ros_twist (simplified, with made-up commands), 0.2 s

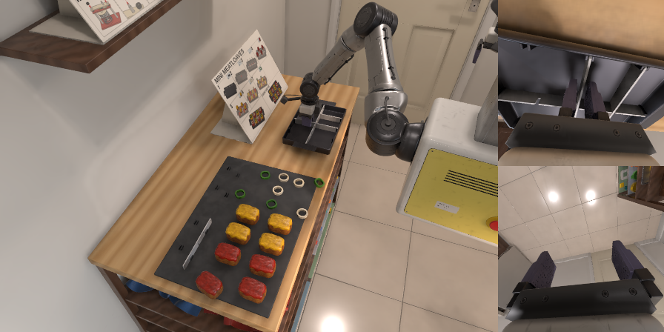R 598 5 300, 0 0 -100, 0 100 0, 94. L 354 563 29, 0 0 -100, 100 7 0, 16. Base. Camera -783 178 992, 60 36 -72, 47 -88 -5

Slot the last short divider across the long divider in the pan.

right_twist: {linear: {x: 0.000, y: 0.000, z: 0.000}, angular: {x: 0.00, y: 0.00, z: 0.00}}
right_gripper: {position: 0.094}
left_twist: {linear: {x: 0.000, y: 0.001, z: 0.025}, angular: {x: 0.00, y: 0.00, z: 0.00}}
left_gripper: {position: 0.016}
cmd_vel: {linear: {x: 0.000, y: 0.000}, angular: {z: 0.00}}
